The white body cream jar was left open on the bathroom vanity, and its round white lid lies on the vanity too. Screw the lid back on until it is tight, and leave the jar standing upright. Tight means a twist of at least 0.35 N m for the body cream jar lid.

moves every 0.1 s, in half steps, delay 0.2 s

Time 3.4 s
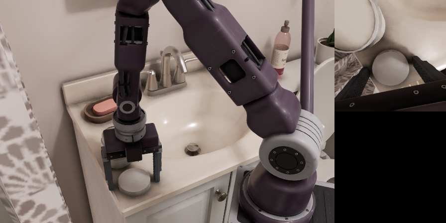C536 R481656386500600500597500525097e495529373

R500500500500500500460
R500500500500500500460
hold
R500500500500500500460
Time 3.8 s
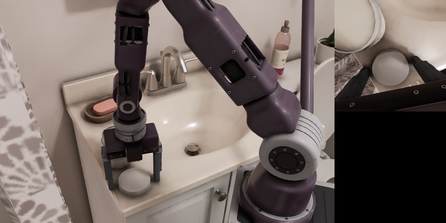C536 R481656386500600500597500525097e495529373

R500500500500500500490
R500500500500500500490
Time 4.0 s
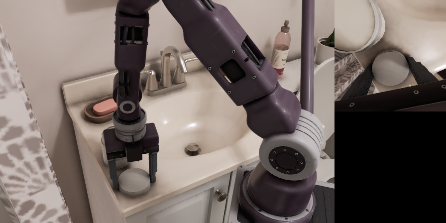C536 R481656386500600500597500525075e495529373

R500492500500500500490
R499480498
R498454501
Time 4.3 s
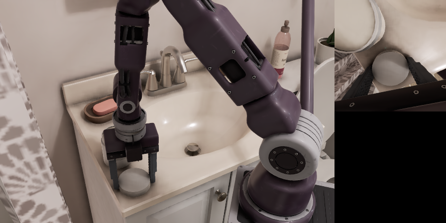C536 R481656386500600500597500525074e495529373

R498428501
R498410504
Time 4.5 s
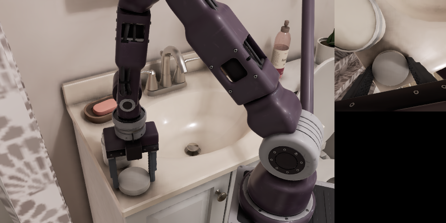C536 R481654386500600500597500525074e497527373

R497404506
R494406513
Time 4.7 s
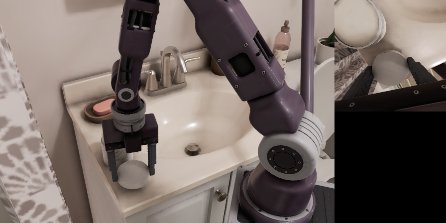C536 R481647386500600500597500524074e503523373

R486412524
R476442542
